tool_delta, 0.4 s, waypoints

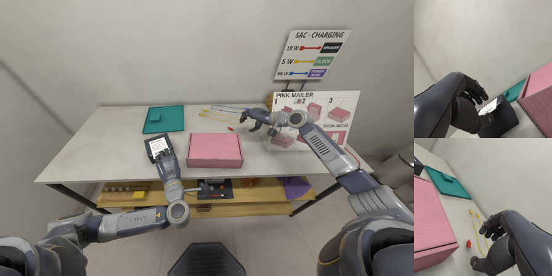R 197 455 516, -25 91 33, -62 -41 67, 45, tips 15 17 124, 21 77 126, 4 77 125, -12 78 121, -28 80 109. L -151 487 341, -30 59 75, 19 81 -56, 24, tips 15 -27 125, 21 -66 126, 4 -67 126, -13 -67 122, -27 -69 109. Base. Camera 590, 0 73 69, 100 0 0

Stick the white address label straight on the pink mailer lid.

R500500500500500500501t500500500i499500500l500500500 L466515521513491490499t500500500i500500500m500500500r500500500l500501500 B500500500
